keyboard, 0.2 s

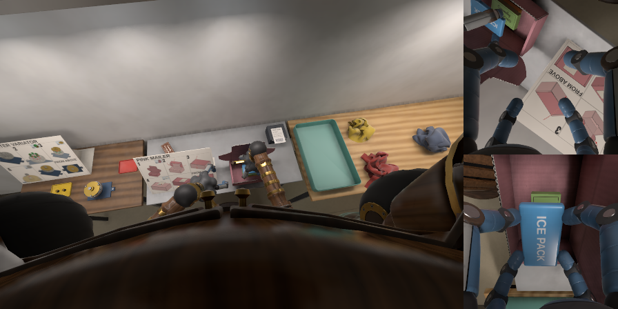R 119 1050 326, 0 100 -1, 59 1 81, 79, tips 0 -49 178, 51 1 178, 2 49 178, -50 -1 178. L -94 904 210, 24 89 39, -6 41 -91, 92, tips 0 56 179, 55 0 179, 0 -56 179, -55 0 179. Base. Camera 1182, 0 93 37, 100 0 0

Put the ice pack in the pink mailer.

R> a1 x16 middle -1 -1 -1 L> s1 x1
